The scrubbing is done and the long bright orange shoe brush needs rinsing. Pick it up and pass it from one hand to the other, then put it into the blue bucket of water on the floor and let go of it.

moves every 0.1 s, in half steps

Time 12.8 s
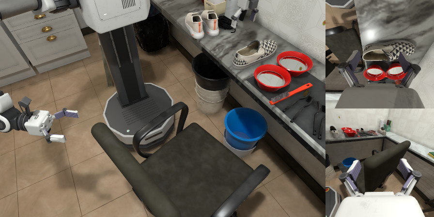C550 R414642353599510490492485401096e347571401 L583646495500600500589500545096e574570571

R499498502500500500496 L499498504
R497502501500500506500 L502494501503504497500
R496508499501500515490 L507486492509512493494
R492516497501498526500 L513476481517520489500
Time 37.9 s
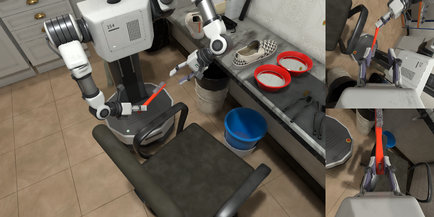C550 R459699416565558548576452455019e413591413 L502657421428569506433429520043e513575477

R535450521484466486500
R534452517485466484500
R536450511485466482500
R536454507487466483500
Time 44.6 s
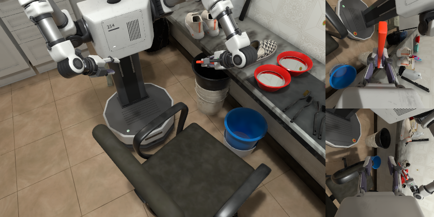C550 R434650436543559569554423533043e383557441 L534661446448558563499426567009e530590473

hold
R499500502 L497500501
R499504502e503508497 L497504501e501514496
R499512502e503516497 L499512504e501520496
R499522502e503526497 L499520502e501530496
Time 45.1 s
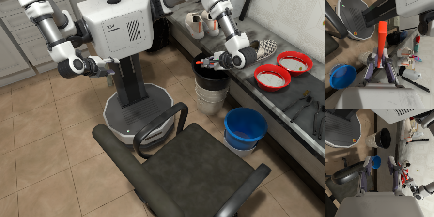C550 R434651436543559569554423533043e383558441 L534662446448558563499426567009e530591473

R499528502e501532496 L499528502e501538496
R499536502e501540496 L499536502e501546496
R499542502e501546496 L499544502e501552496
R499550502e505552493 L499550502e502556494
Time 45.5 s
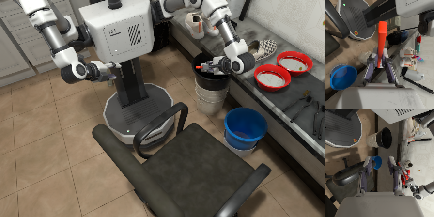C550 R434658436543559569554423533043e383565441 L534669446448558563499426567009e530598473

R499558502e506556489 L499558502e503560492
R499558502e506554489 L499556502e502560494
R499552502e503552492 L499550502e501556496
R499548502e502550494 L499548504e501554496
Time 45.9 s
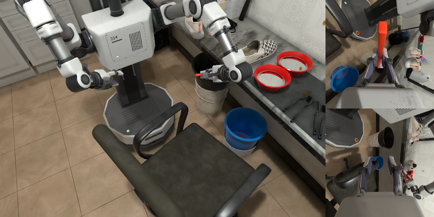C550 R434669436543559569554422533043e384575439 L534680446448558563499426567009e530608472

R499544502e501548498 L499544504e501552496
R499544502e501548498 L499544502e501554496
R499546502e501550498 L499544502e501554496
R499548502e501552496 L499548502e501556496
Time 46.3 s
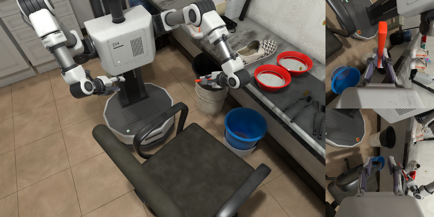C550 R434677436543559569554423533043e384584439 L534689446448558563499426567009e530617472

R499550502e504552495 L499548502e501556496
R499546502e501550496 L499546502e501556496
R499548502e501552496 L499548502e501556496
R499546502e501550498 L497546501e501556496
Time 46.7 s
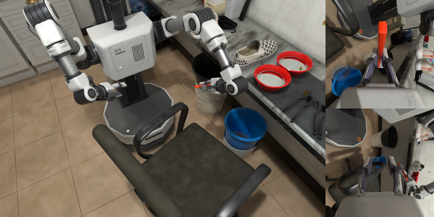C550 R434687436543559569554423533043e384593440 L534698446448558563499426567009e530626472

R499550502e502552494 L497548501e501556496
R499546502e501550496 L499546502e501554496
R499550502e502552494 L499550502e501556496
R499548502e501552496 L499548502e501556496
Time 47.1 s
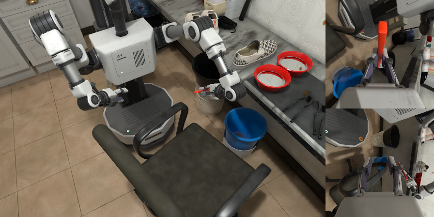C550 R434696436543559569554423533043e384602439 L534707446448558563499426567009e530636472

R500550500e502552494 L499548502e501556496
R500546500e501550496 L499546502e501554496
R499544502e501548498 L499544502e501554496
R499546502e501548498 L499546502e501554496
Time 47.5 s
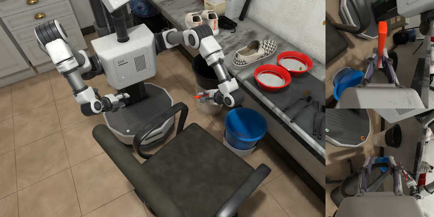C550 R434704436543559569554422533043e384611439 L534716446448558563499426567009e530645472

R499548502e501550496 L499548502e501554496
R499548502e501550496 L499546502e501554496
R499546502e501550498 L499546502e501554496
R499546502e501550498 L499544502e501554498
